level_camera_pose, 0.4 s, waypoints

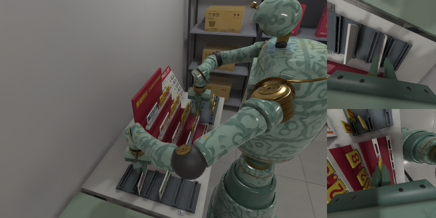R 167 646 897, 1 100 0, 94 -1 -33, 5. L -123 729 568, 0 100 0, -98 0 20, 16. Base. Camera 824, -2 58 82, 100 3 0
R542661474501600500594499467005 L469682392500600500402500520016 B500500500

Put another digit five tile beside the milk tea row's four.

R538662470500600500594500467000
